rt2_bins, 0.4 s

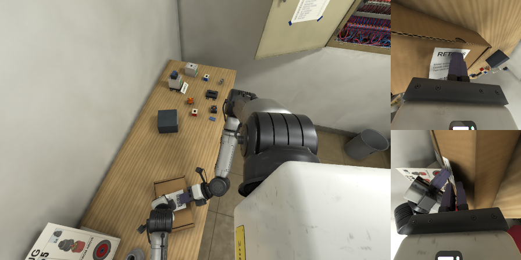R 231 -228 96, 83 27 -50, -47 -16 -87, 7. L 312 -207 84, 15 -48 -87, 52 -71 48, 0. Base. Head -85 57. Camera 167 -69 896, 5 -54 -84, -100 -9 0

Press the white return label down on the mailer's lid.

0 105 120 133 128 128 128 216 128 128 128 128 128 128 255 128 128 128 128 128
